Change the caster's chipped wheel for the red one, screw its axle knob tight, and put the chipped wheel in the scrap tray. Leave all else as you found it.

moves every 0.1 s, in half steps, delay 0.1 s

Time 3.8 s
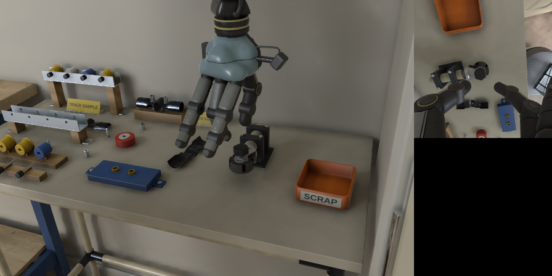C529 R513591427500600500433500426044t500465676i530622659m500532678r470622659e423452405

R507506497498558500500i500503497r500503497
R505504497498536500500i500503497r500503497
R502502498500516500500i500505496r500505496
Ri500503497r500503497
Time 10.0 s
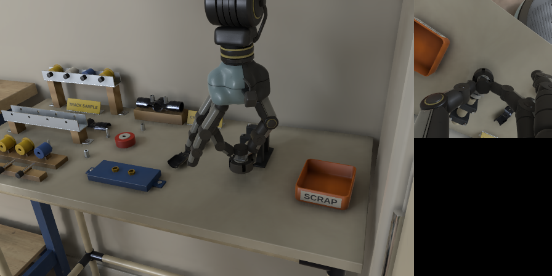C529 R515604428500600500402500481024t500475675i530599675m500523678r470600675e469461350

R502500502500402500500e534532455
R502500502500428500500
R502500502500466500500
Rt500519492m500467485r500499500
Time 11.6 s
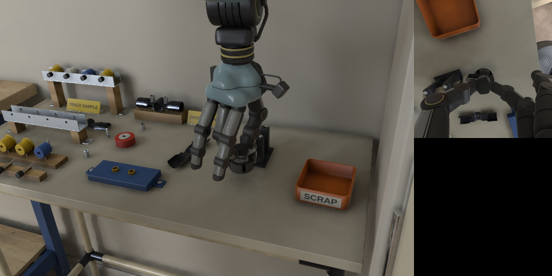C529 R515604428500600500431500428024t500476675i530599675m500524678r470596676e476467342

R502500502500514500500t500499500m500501500r500501500
R500500502500518500500r500501500
R498502500500548500500t500499500
R498502500500580500500t500498500m500499499
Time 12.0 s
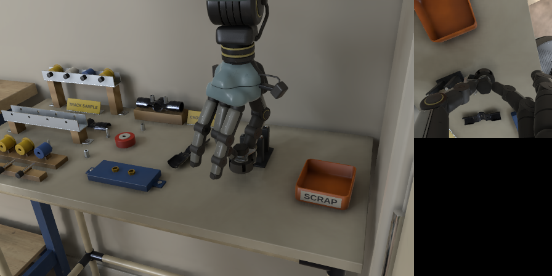C529 R515603428500600500425500434029t500475675i530599675m500527679r470596676e475466343

R500502500502598500500t500495500m500502499
R500500500502602500500t500493500i500511493m500504499r500513493
R498500500500604500500t500495500i500514491r500518489
R498498500500604500500i500515490m500501500r500522486
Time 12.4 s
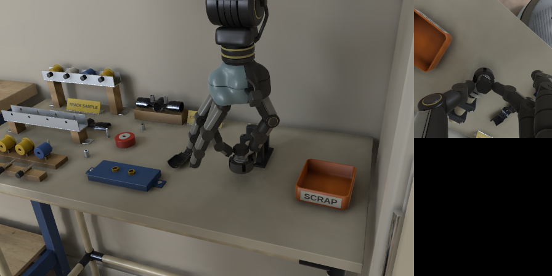C529 R515604428500600500400500492034t500471675i530602674m500528678r470599675e470461350

R500500500500604500500i500515489r500515489
R500500498500602500500i500512491r500510492
R500500500500602500500r500506495
R500498500500602500500i500503497
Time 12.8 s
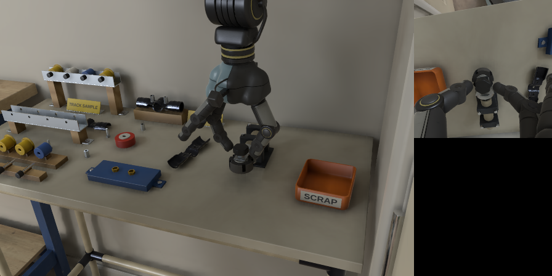C529 R515604428500600500421500562038t500468676i530621660m500530678r470620660e464457359

R500498500500602500500
R500500500500602500500i500503498
R498500500500604500500i500505496
R498500498500604500500i500503497
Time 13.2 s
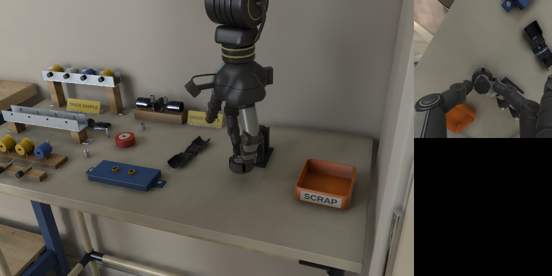C529 R515604428500600500483500599038t500468676i530622660m500530678r470625657e458454367

R500500498500602500500
R500500500500602498500
R500498500500602498500i500503497
R498498500500602500500
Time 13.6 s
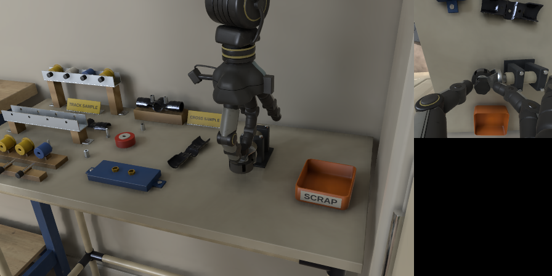C529 R515604428500600500555500584038t500468676i530622659m500530678r470624657e452453375

R500500500500602500500
R500500500500604500500
R500500500500604498500
R500500500500602498500
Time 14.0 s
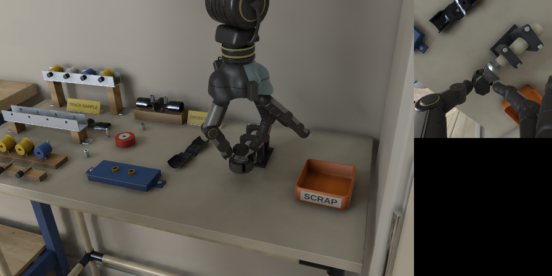C529 R515604428500600500597500524038t500468676i530622659m500530678r470624657e447452383

R500500500500602500500
R498500500500602500500
R500500500500602500500e478504533
R500500500500602498500
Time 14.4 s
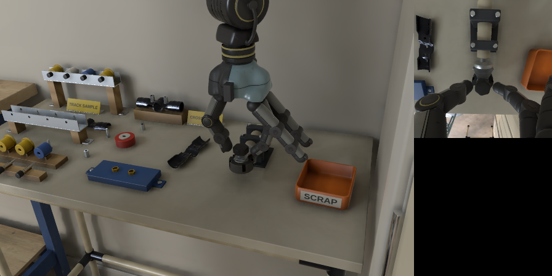C529 R515603428500600500588500452038t500468676i530622659m500530678r470624657e442453391

R500500498500604498500
R498500500500604500500
R500500500500602500500
R502500500500602500500
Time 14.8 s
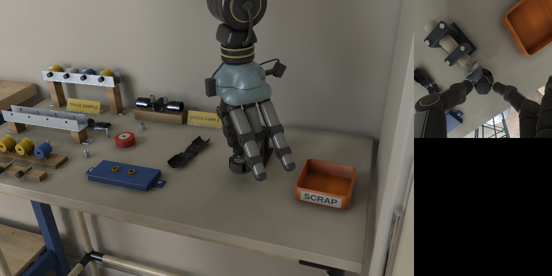C529 R515603428500600500532500405038t500468676i530622659m500530678r470624657e437454398

R500500500500602498500
R500500500500602498500
R500502500500602500500
R500500500500604500500
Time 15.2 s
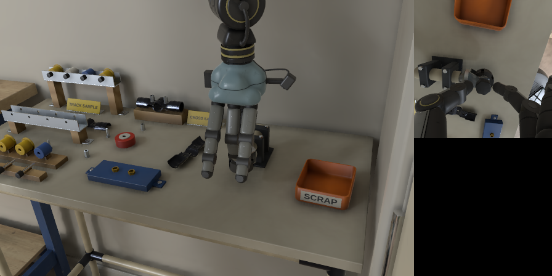C529 R515603428500600500460501408038t500469675i530622659m500530678r470624657e431457407

R500502498498602500500t500499501
R500500500498574500500
R500500500500534500500
hold
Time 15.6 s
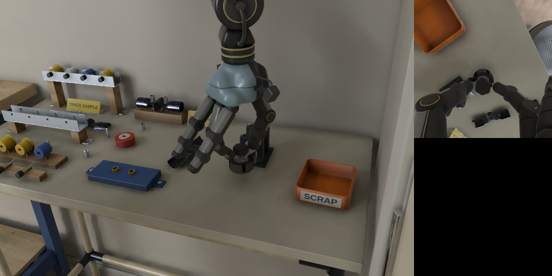C529 R515604428500600500412500453038t500468676i530622659m500530678r470624657e426462416

hold
R500500500t500501500i500502498
Rt500505500m500497501
Rt500506500m500493501
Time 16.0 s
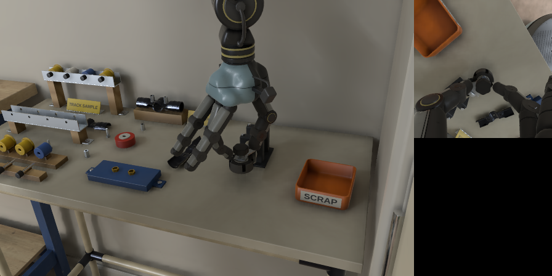C529 R515604428500600500410500456038t500468676i530622659m500530678r470624657e426462416

Rt500506500i500503497m500495500
Rt500506500m500494500
Rt500502499m500496498
Rt500507497i500501499m500487495r500496503
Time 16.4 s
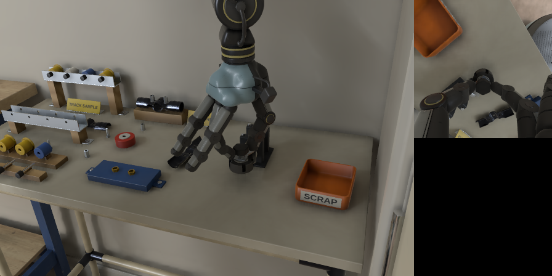C529 R515603428500600500410500456028t500474676i530621660m500525679r470624657e426462416

Rt500512495i500497503m500479492r500493506
R500500500500498500500t500514495i500493505m500478492r500493506
R500498500500472500500i500492506m500478492r500492506
R500498500500432500500i500492506r500492506
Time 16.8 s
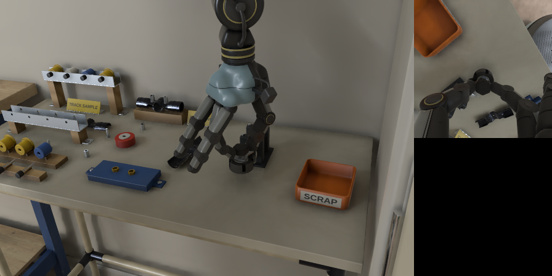C529 R515604428500600500411500454025t500475675i530615665m500523678r470618663e426462416

R500498500500406500500i500492505r500492506
R500498500500398500500r500492505
R500498500500396500500r500492505
R500498500500396500500i500494503r500494504
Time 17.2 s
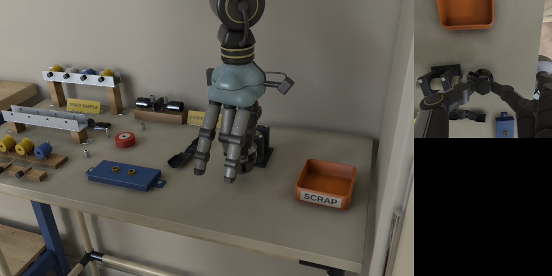C529 R515604428500600500458500409025t500475675i530606671m500523678r470607670e430458409

R500498500500396500500i500493504r500494503
R500498500500396502500
R500498500500396502500i500495502r500498501
R500498500500396500500r500496502
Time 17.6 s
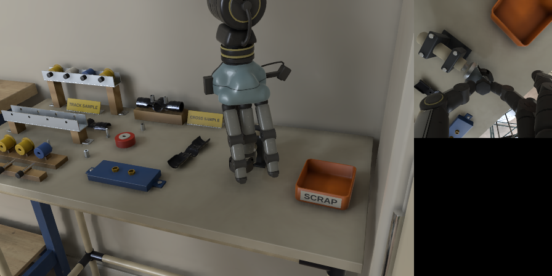C529 R515604428500600500531500405025t500475675i530599675m500523678r470600674e436455400

R500498500500394500500i500497501
R500498500500394500500
R500498500500396502500
R500498500500396502500
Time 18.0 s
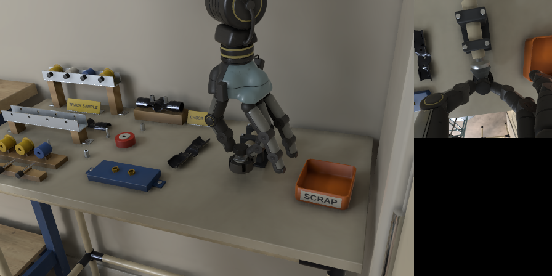C529 R515604428501600500588499452025t500475675i530596676m500523678r470597676e441453392

R500498500500396502500
R500498500500396500500
R500498500500396500500
R500498500500396500500
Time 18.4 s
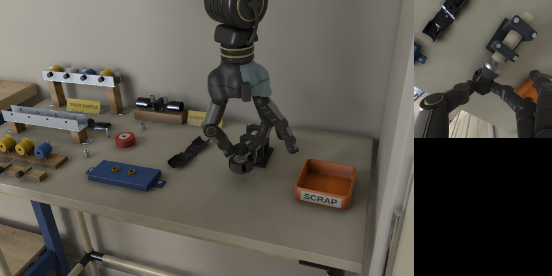C529 R515603427501600500597500525025t500475675i530596676m500523678r470597676e446452384

R500498500500396502500
R500498500500396502500
R500500500500396502500
R500498500500396500500
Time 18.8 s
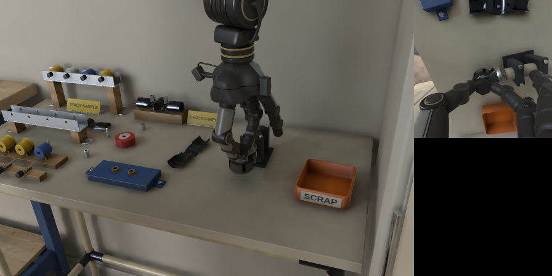C529 R515603427500600500554500584025t500475675i530596676m500523678r470597676e451452376

R500498500500396500500
R500498500500396500500
R500498500500396502500
R500498500500396502500
